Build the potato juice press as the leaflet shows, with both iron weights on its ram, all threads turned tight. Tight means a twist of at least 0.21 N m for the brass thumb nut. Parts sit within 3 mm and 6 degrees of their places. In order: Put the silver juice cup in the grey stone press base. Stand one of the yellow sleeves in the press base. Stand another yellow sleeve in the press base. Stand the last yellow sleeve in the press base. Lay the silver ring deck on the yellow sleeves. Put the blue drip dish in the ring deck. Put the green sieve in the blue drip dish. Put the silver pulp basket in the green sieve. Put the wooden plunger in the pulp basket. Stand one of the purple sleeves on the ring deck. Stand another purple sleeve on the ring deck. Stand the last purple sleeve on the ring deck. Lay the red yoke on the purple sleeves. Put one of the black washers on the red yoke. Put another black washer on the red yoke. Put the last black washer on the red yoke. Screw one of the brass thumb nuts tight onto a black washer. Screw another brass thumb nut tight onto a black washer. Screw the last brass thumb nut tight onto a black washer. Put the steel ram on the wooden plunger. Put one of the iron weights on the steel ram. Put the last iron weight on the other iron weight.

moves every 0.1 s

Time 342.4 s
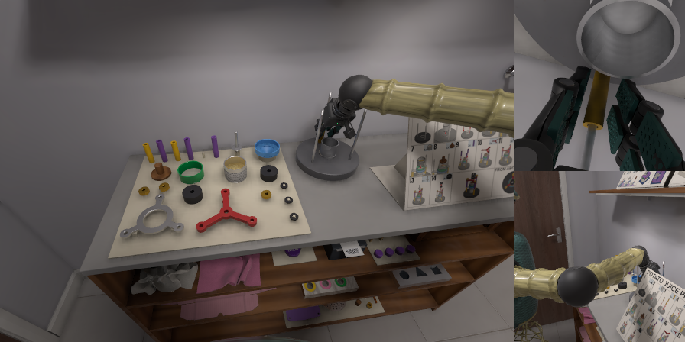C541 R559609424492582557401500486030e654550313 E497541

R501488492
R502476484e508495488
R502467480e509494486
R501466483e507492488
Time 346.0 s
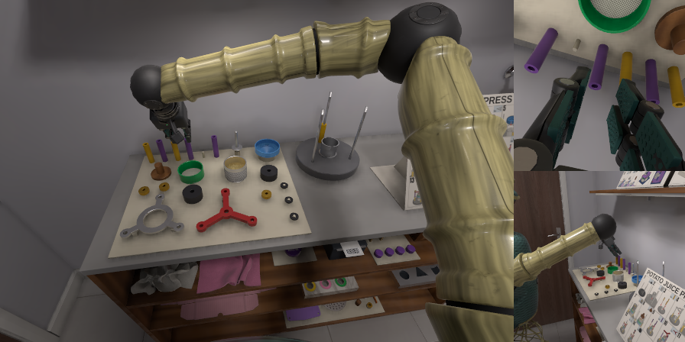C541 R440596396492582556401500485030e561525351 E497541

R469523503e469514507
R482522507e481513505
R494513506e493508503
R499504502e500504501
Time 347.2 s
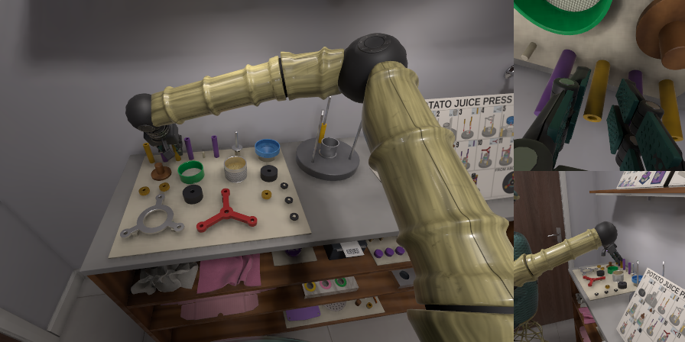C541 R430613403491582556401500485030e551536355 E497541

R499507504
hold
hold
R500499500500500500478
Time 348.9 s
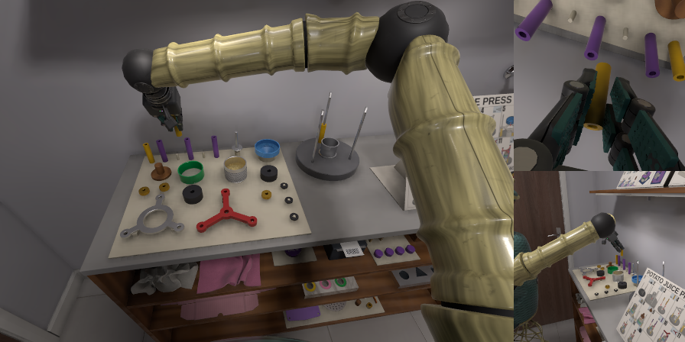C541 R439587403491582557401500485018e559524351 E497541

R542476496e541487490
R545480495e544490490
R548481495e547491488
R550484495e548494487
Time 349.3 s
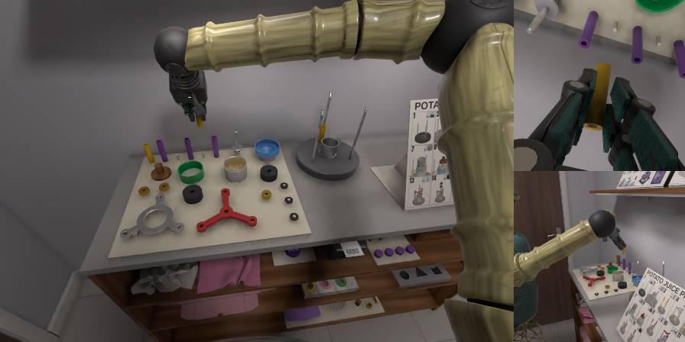C541 R459578401491582557401500485018e579519346 E497541

R551485495e548496485
R550485495500501500500e547497483
R550485495e546498481
R551484495e546499480
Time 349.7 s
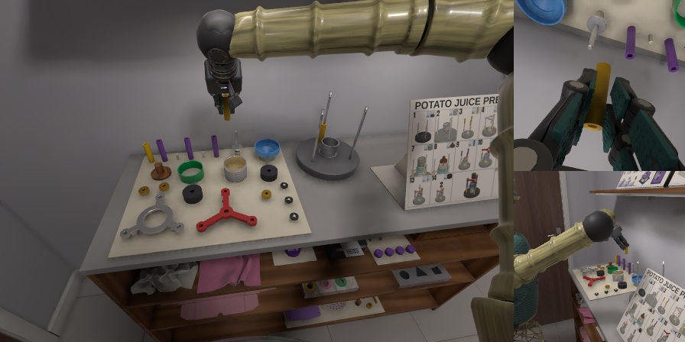C541 R481571400491581557401499486018e600517339 E497541

R551484495e546500478
R550485496e544502477
R550485495e543504476
R551485495e542506475
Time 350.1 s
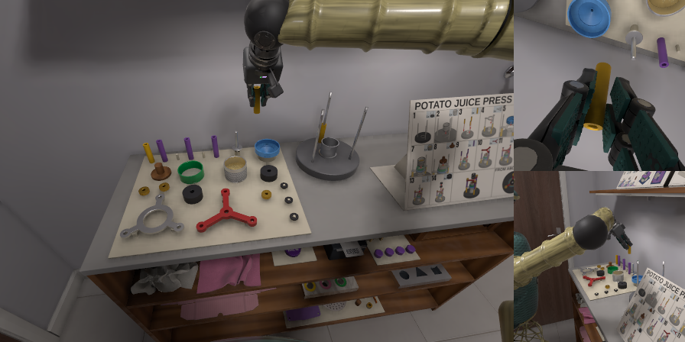C541 R503565397491581557401499486018e620519329 E497541

R551485495e540507474
R550485495e539507472
R550486495e537509472
R551489495e536512471
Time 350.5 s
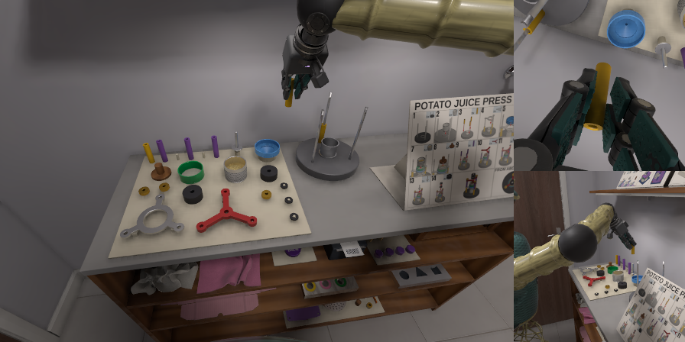C541 R525559395491582557401499486018e638522317 E497541

R551493495e535514471
R549496496e533516472
R540499496e526515477
R530502497
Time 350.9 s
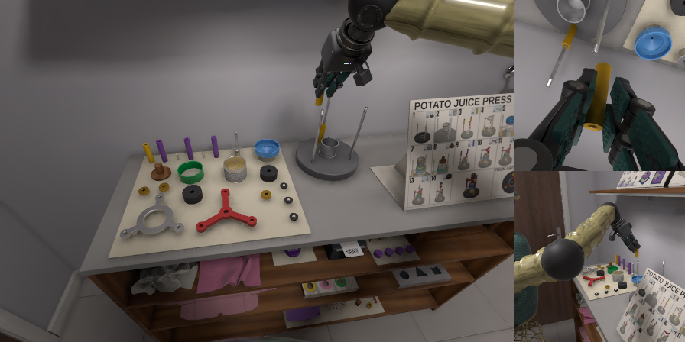C541 R544557394491582557401499486018e652529305 E497541

R515501498500501499500
R504500499
hold
hold
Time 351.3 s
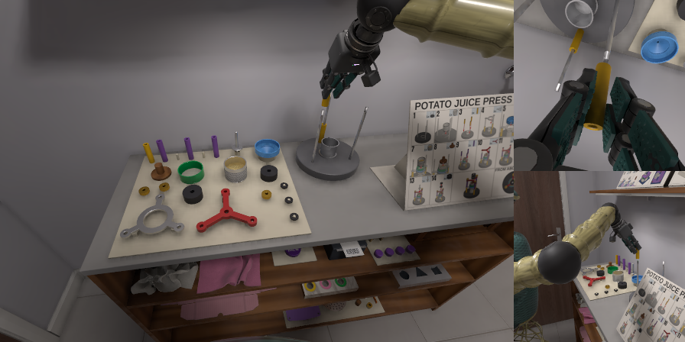C541 R547558393492582557401500487018e655530302 E497541

R499504501
R498508502
R498511502
R498511501
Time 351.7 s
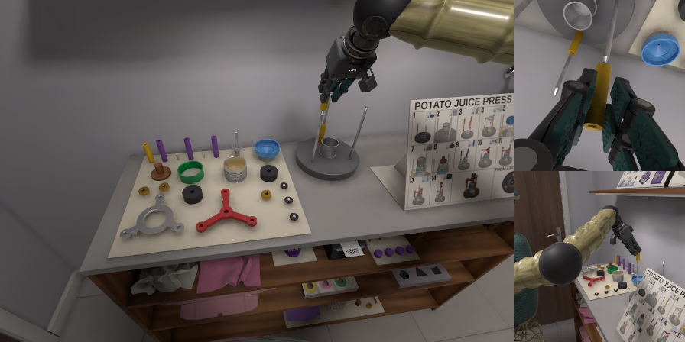C541 R547561394492582557401500487018e655531303 E497541

R499514500
R500519499e503510502
R500527499
R500533500
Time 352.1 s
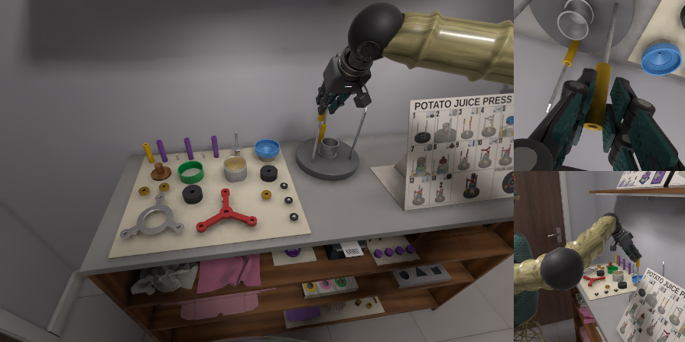C541 R546571394492582557401500487018e656535304 E497541

R500536500
R499536500e504515503
R499536500e503516504
R500537500e502515504
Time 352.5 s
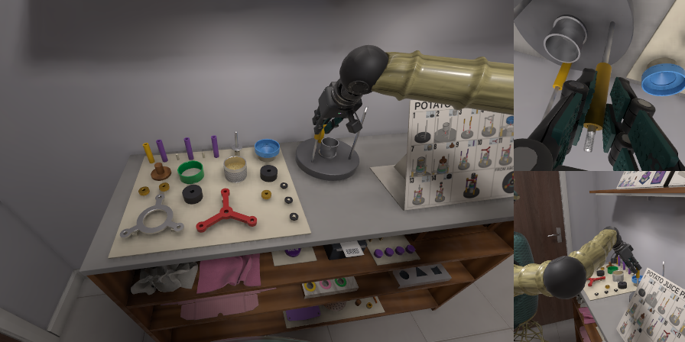C541 R546587394492582557401500487018e657540305 E497541

R500537500e502515504
R499536500
R499535500
R500532500
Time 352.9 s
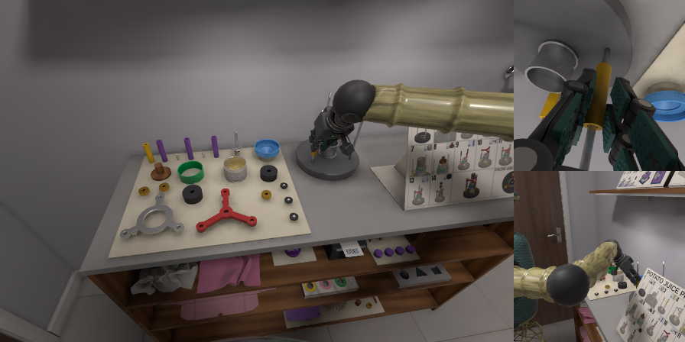C541 R546603394492582557401500486018e658546307 E497541

R500525500
R500516500
R499508500
hold
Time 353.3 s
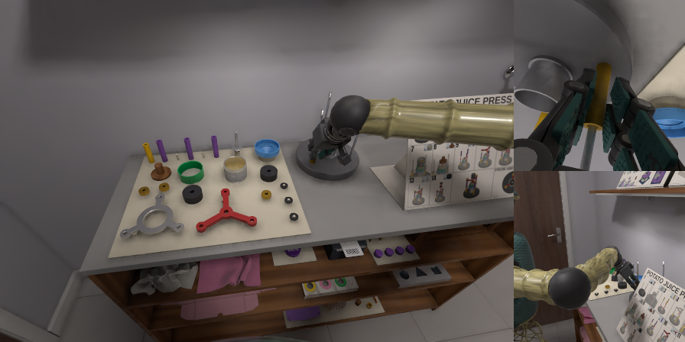C541 R546609394492582557401500486018e658548308 E497541

hold
hold
R500499500500500500512
hold
hold
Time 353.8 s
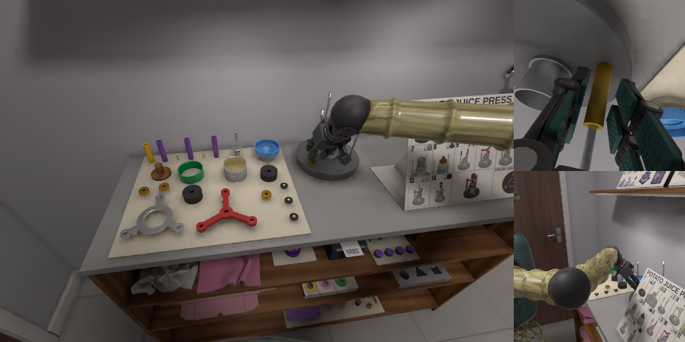C541 R546609394492582557401500486030e658548308 E497541

hold
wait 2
R500488491e503499495
R501475483e507496489
R502467480
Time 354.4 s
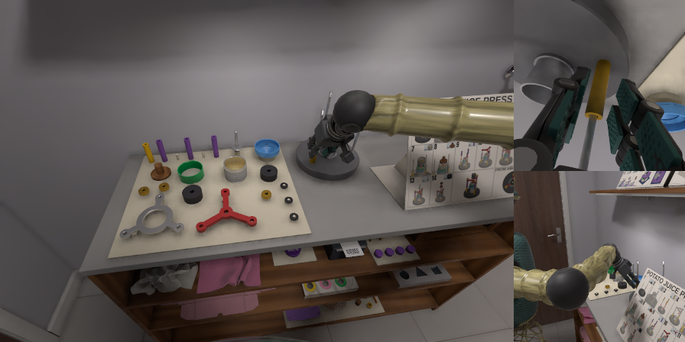C541 R547604390492582557401500486030e659548305 E497541

R502464484
R501462490
R500461495e500487494
R499465498e498489497
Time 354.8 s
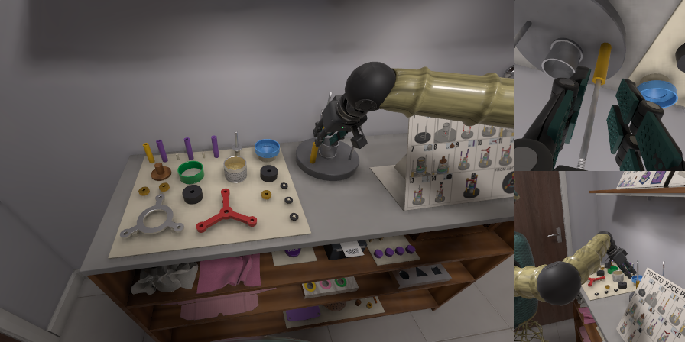C541 R548587386492582557401500486030e661542301 E497541

R498470499e497489499
R496464501e495485500
R492456501e491480502
R483457500e485477508
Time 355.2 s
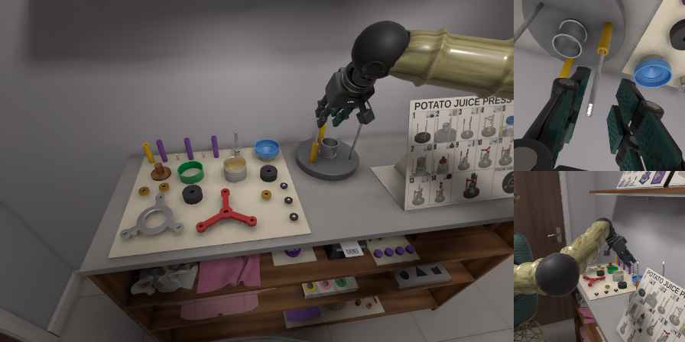C541 R546571386492582557401500486030e658536301 E497541

R476464501e481477513
R473479501
R473493501
R466502502
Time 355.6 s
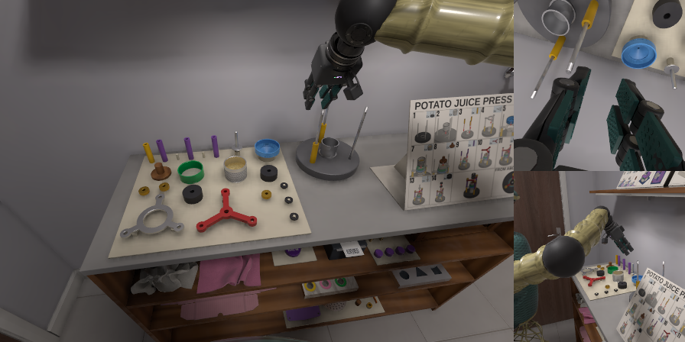C541 R535561386492582557401500487030e650527307 E497541

R457506503e470487527
R449510502500499500500e464489532
R446513502e460488532
R447515502e457488531
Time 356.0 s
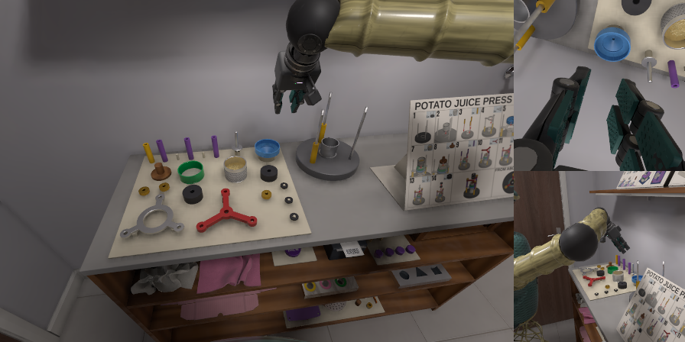C541 R515565387492582557401500486030e634521319 E497541

R447515502e456491530
R446516502e454493529
R446517502e453494528
R447516502e452496526
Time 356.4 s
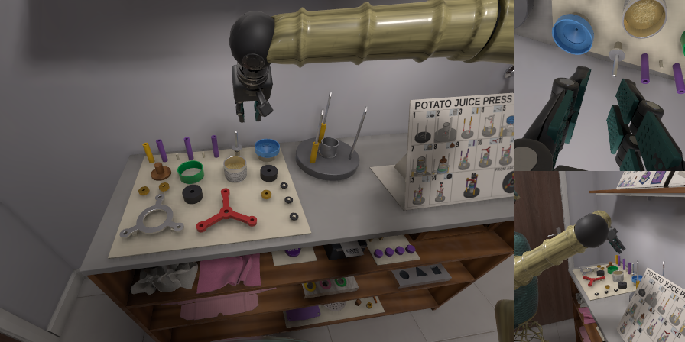C541 R492572388492582557401500486030e614517332 E497541

R448516502e452498524
R448516502e451500522
R447516502e449501520
R447516502e449503518
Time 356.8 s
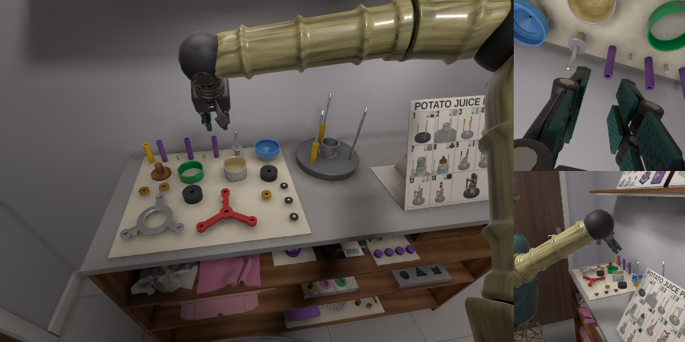C541 R469580389492582557401500486030e592517342 E497541

R447515502e449505517
R447515502e449506515
R447516502e448507512
R447516502e449508510
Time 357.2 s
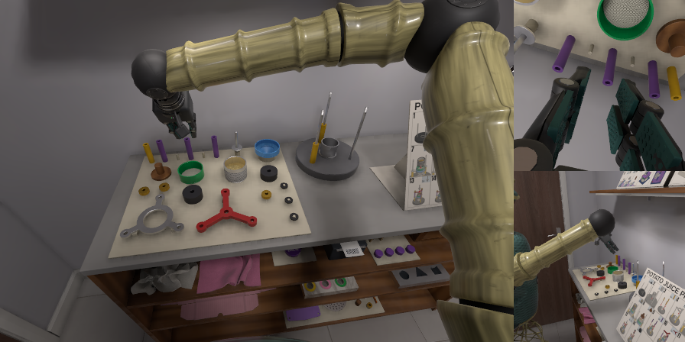C541 R446587389492582556401500486030e569519348 E497541

R448515502e449510508
R448516503e449512506
R448517503e449513504
R449519505e451516503
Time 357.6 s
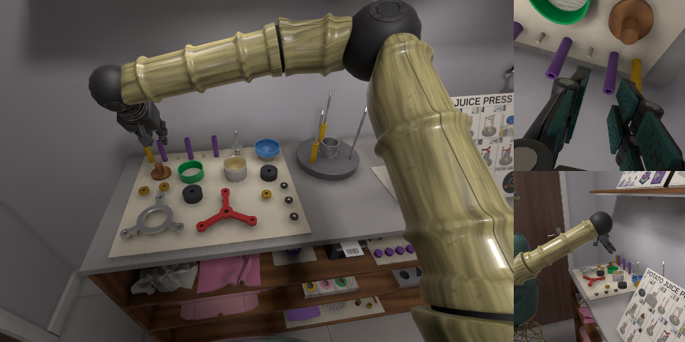C541 R423594390492582557401500486030e546524350 E497541

R454522507e455517502
R468523510e468519503
R482521511501499501500
R493513508
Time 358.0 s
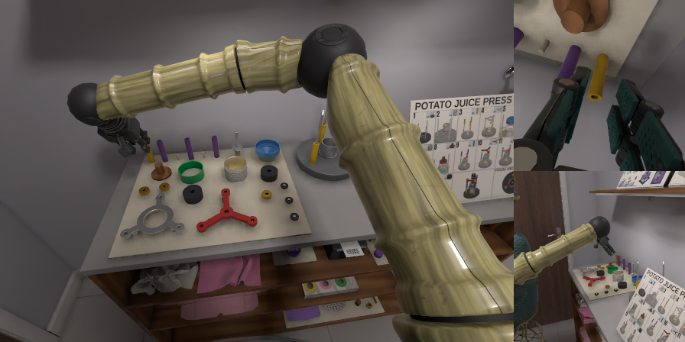C541 R408604394492582557401500486030e530532351 E497541

hold
hold
hold
hold
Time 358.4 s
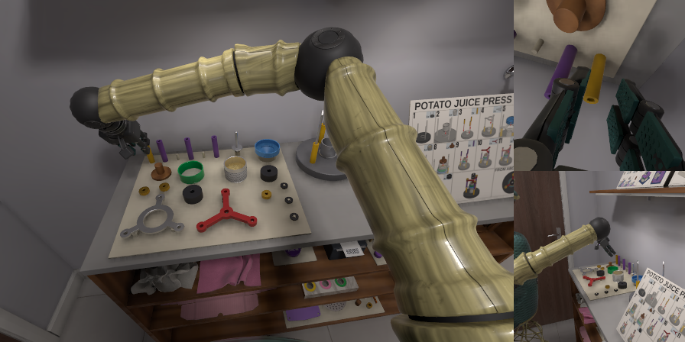C541 R408605395491582557401500485030e530532352 E497541

hold
R500499501
R501500501
hold
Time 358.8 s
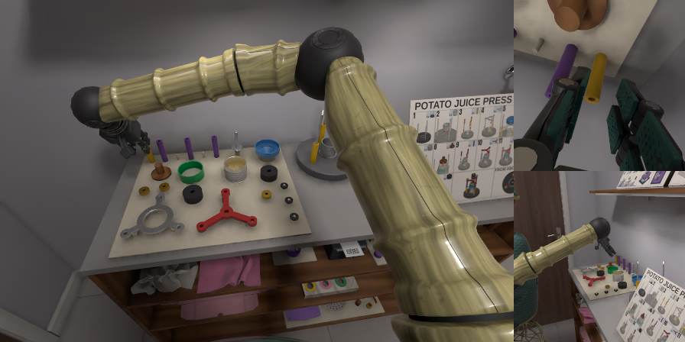C541 R408605395491582557401500485030e530532352 E497541

hold
hold
R501506504
R501513509
R501517512
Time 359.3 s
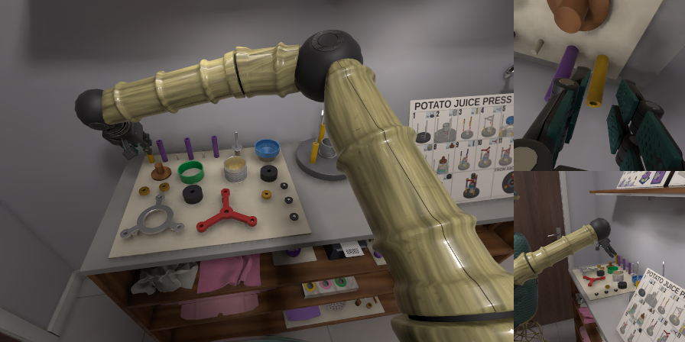C541 R408608397491582557401500485030e530534352 E497541

R500517511e498513504
R499515509e498513504
R499513507e497510503
R499506504
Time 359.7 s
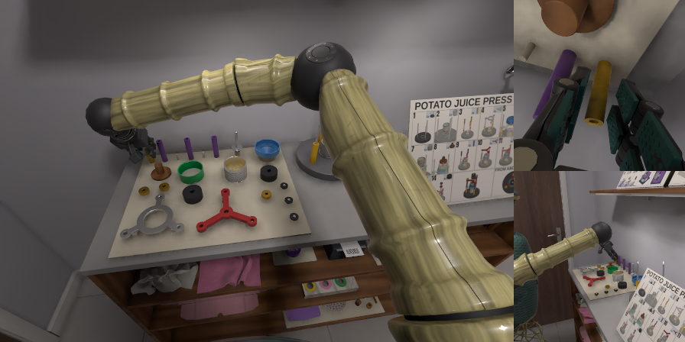C541 R408614401491582557401500485030e529539353 E497541

hold
hold
R500500500500500500478
hold
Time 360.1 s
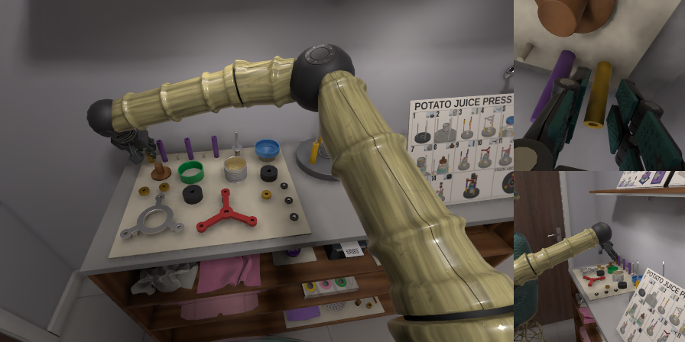C541 R408615401491582557401500485024e529539354 E497541

hold
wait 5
R500500499
hold
hold
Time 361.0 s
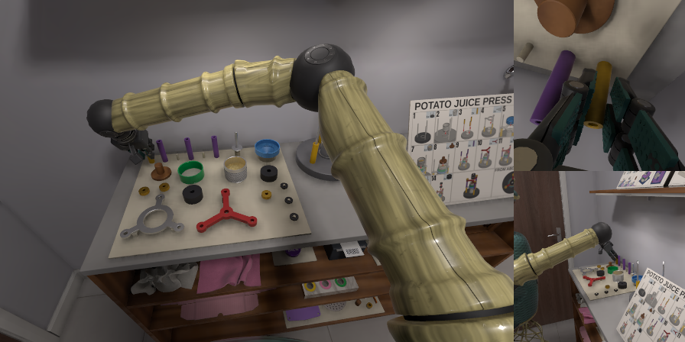C541 R408615401491582557401500485018e529539354 E497541

hold
R500486499
R500471499e502487496
R500461499e504483495
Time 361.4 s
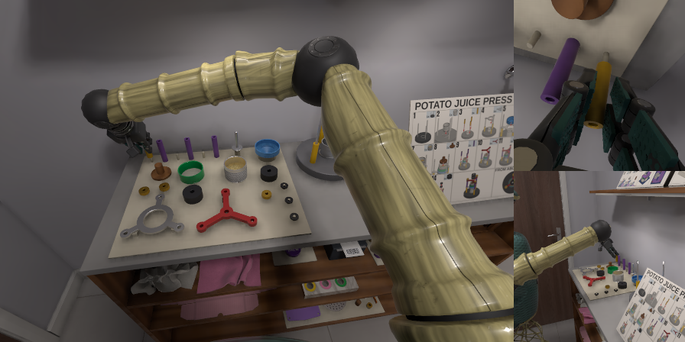C541 R408606401491582557401500485018e530536353 E497541

R502460500e505481494
R510460501e512480495
R519462499e521480496
R531467499e531481497
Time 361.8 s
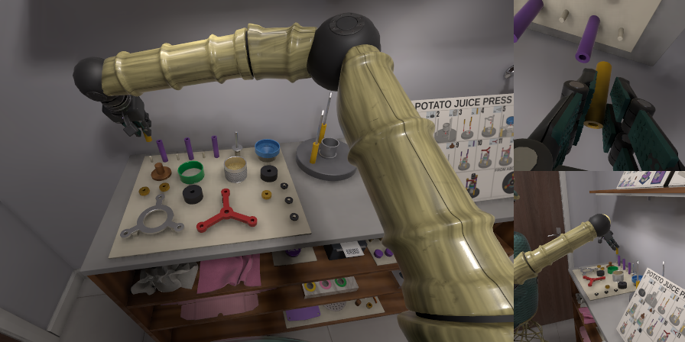C541 R414590401491581557401500485018e535528351 E497541

R539473499e539483497
R546479499e545486497
R550482499e548488497
R552486499e550491496
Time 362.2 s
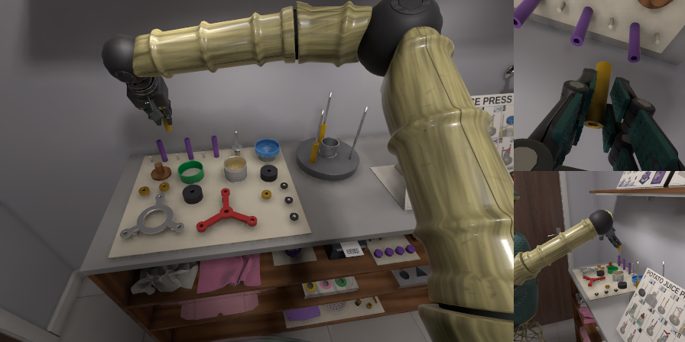C541 R434581401491581557401499485018e554521349 E497541

R553487499e551492494
R554488499e551494492
R554488499499501499500e551496490
R554489499e550497488
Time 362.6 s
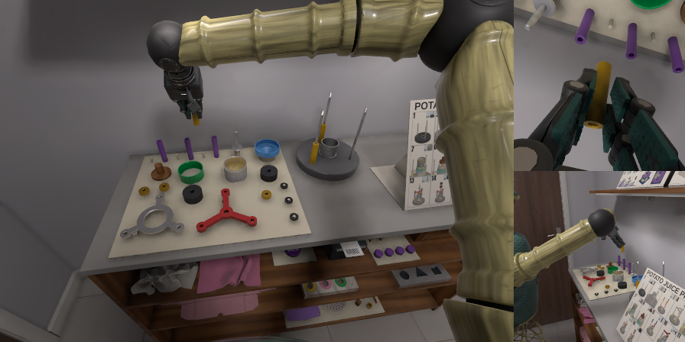C541 R457576400491582557401499485018e577518346 E497541

R553488499e550497486
R553487498e550498484
R553488498e549500482
R554488499e549502480
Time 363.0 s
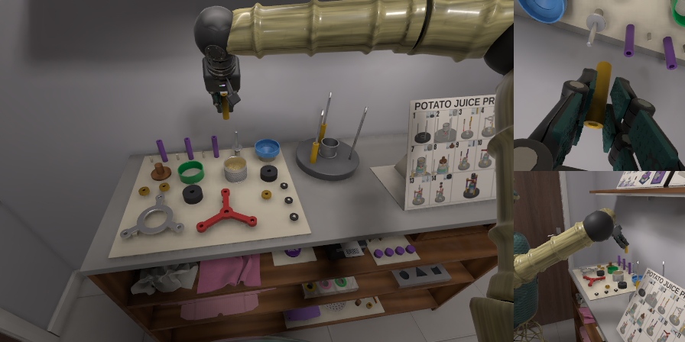C541 R480570400491582557401500485018e599517339 E497541

R554488499e547503479
R553488499e546505478
R553488499e545506476
R553488499e543507475
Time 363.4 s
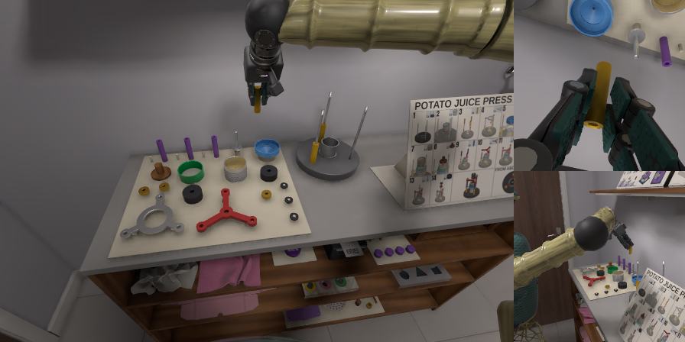C541 R503565399491582557401500486018e620520330 E497541

R553487498e542508474
R553488499e540509473
R552488499500501500500e538510472
R553489499e537513471
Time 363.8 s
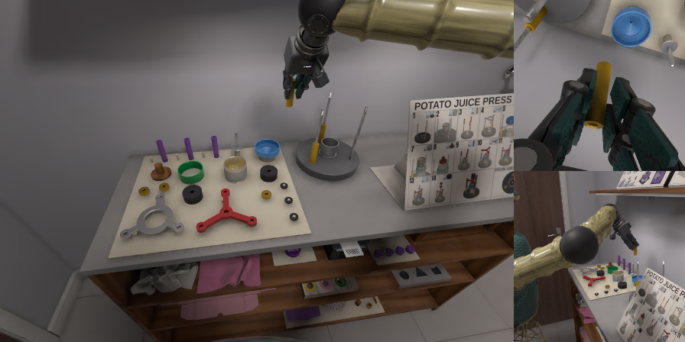C541 R526560399491582557401499486018e638524318 E497541

R553490498e535514471
R553493498e534516470
R553495499e532517470
R554498499e531520470
